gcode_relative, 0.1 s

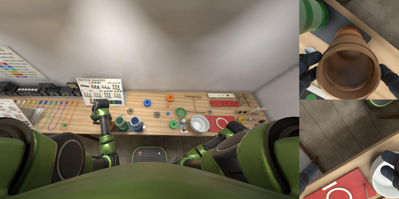R 191 -520 213, 0 0 -100, 48 88 0, 88, tips 0 -53 145, 12 52 147, -12 52 147. L 360 368 178, 0 0 -100, -50 87 0, 72, tips 0 45 145, 12 -45 147, -12 -44 147. Base. Camera 99 0 968, 51 0 -86, 0 -100 0

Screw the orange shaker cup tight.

T1 G91 G1 X0.0 Y0.0 Z0.0 A0.0 B0.0 C0.0 S88.6
T2 G91 G1 X0.0 Y0.1 Z-0.4 A0.0 B0.1 C-11.0 S55.5
T2 M100 (thumb) 0.0 -3.5 -1.0
T2 M100 (index) 0.0 3.3 -0.5
T2 M100 (middle) 0.0 3.3 -0.5
